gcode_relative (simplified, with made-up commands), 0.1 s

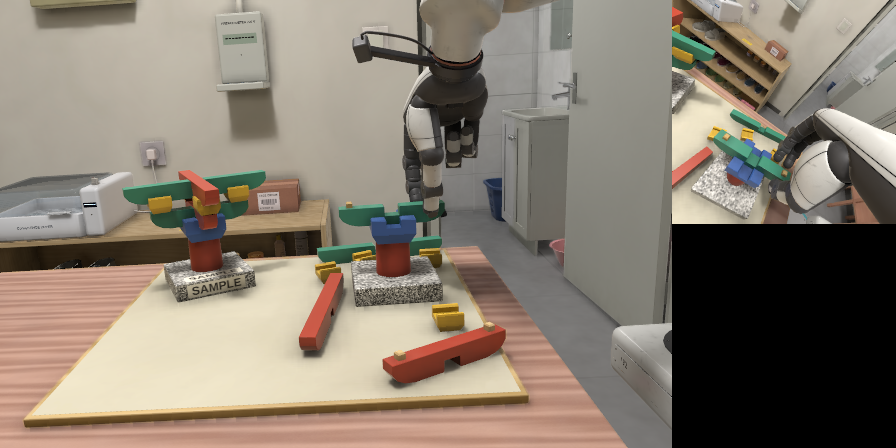R 487 -41 143, 1 0 -100, 0 -100 0, 29, tips 21 40 177, 34 90 179, 10 90 178, -14 60 85, -31 58 77. Base. Camera 611 768 324, 1 -97 -25, -100 1 -6

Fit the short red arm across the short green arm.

G91 G1 X0.3 Y4.1 Z7.1 A0.0 B0.0 C0.5 S32.3
M100 (ring) 0.0 -1.3 2.3
M100 (little) -0.3 0.7 1.8
